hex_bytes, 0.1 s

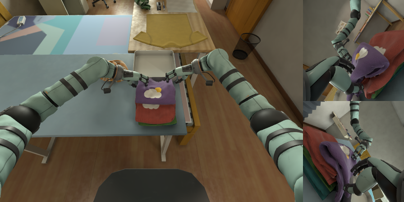R 102 492 440, -36 92 15, -93 -35 -8, 35, tips 13 15 104, 18 64 105, 4 62 105. L -50 494 416, 33 93 19, -94 34 -3, 35, tips 12 -15 104, 18 -64 105, 3 -62 105. Base. Head 0 50. Camera 1371, 0 83 55, 100 0 0

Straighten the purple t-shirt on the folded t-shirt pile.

7FF7E77F482A8037FC8978008008008008008008008008007FB8267FA7E58038078D5800800800800800800800800800800800800800800
